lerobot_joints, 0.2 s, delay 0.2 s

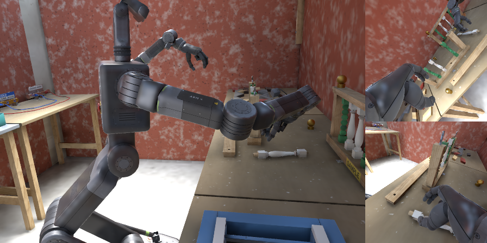R joints 73 35 -59 56 110 -91 -43, 533 -198 893, -43 15 -89, 34 94 0, 42, tips 15 18 124, 24 76 125, 6 75 125, -10 40 66, -21 39 59. L joints 87 79 -47 115 94 -72 -7, 448 326 1137, 34 7 -94, -72 66 -21, 50, tips 15 -14 124, 24 -79 125, 6 -79 126, -10 -40 66, -21 -39 60. Torso joints 253. Base. Camera -77 -1102 1267, 27 92 -27, 95 -29 -6
{"right_j1.pos": 73.4, "right_j2.pos": 34.6, "right_j3.pos": -58.7, "right_j4.pos": 56.1, "right_j5.pos": 109.7, "right_j6.pos": -90.9, "right_j7.pos": -43.2, "right_grip.pos": 44, "right_thumb_x.pos": 15.0, "right_thumb_y.pos": 18.0, "right_thumb_z.pos": 124.2, "right_index_x.pos": 23.7, "right_index_y.pos": 75.6, "right_index_z.pos": 125.2, "right_middle_x.pos": 6.0, "right_middle_y.pos": 75.4, "right_middle_z.pos": 125.3, "right_ring_x.pos": -9.9, "right_ring_y.pos": 40.2, "right_ring_z.pos": 65.9, "right_little_x.pos": -21.0, "right_little_y.pos": 39.1, "right_little_z.pos": 59.1, "left_j1.pos": 87.5, "left_j2.pos": 78.8, "left_j3.pos": -47.4, "left_j4.pos": 115.4, "left_j5.pos": 93.6, "left_j6.pos": -72.4, "left_j7.pos": -7.0, "left_grip.pos": 52, "left_thumb_x.pos": 15.3, "left_thumb_y.pos": -14.2, "left_thumb_z.pos": 124.3, "left_index_x.pos": 23.6, "left_index_y.pos": -79.2, "left_index_z.pos": 125.4, "left_middle_x.pos": 6.2, "left_middle_y.pos": -79.3, "left_middle_z.pos": 125.5, "left_ring_x.pos": -9.8, "left_ring_y.pos": -40.1, "left_ring_z.pos": 65.9, "left_little_x.pos": -21.5, "left_little_y.pos": -39.4, "left_little_z.pos": 59.7, "t1.pos": 253.2, "forward.pos": 0.0, "left.pos": 0.0, "turn_left.pos": 0.0}

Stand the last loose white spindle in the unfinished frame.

{"right_j1.pos": 69.6, "right_j2.pos": 34.6, "right_j3.pos": -58.6, "right_j4.pos": 56.4, "right_j5.pos": 108.7, "right_j6.pos": -88.7, "right_j7.pos": -45.7, "right_grip.pos": 44, "right_thumb_x.pos": 15.2, "right_thumb_y.pos": 17.6, "right_thumb_z.pos": 124.4, "right_index_x.pos": 23.7, "right_index_y.pos": 75.6, "right_index_z.pos": 125.1, "right_middle_x.pos": 6.0, "right_middle_y.pos": 75.6, "right_middle_z.pos": 125.4, "right_ring_x.pos": -10.8, "right_ring_y.pos": 40.4, "right_ring_z.pos": 66.3, "right_little_x.pos": -20.7, "right_little_y.pos": 39.1, "right_little_z.pos": 59.1, "left_j1.pos": 87.5, "left_j2.pos": 78.8, "left_j3.pos": -47.4, "left_j4.pos": 115.4, "left_j5.pos": 93.6, "left_j6.pos": -72.4, "left_j7.pos": -7.0, "left_grip.pos": 52, "left_thumb_x.pos": 15.3, "left_thumb_y.pos": -14.3, "left_thumb_z.pos": 124.3, "left_index_x.pos": 23.5, "left_index_y.pos": -79.0, "left_index_z.pos": 125.4, "left_middle_x.pos": 6.2, "left_middle_y.pos": -79.3, "left_middle_z.pos": 125.5, "left_ring_x.pos": -9.9, "left_ring_y.pos": -40.0, "left_ring_z.pos": 65.5, "left_little_x.pos": -21.3, "left_little_y.pos": -39.4, "left_little_z.pos": 59.9, "t1.pos": 253.1, "forward.pos": -0.1, "left.pos": 0.0, "turn_left.pos": 0.0}
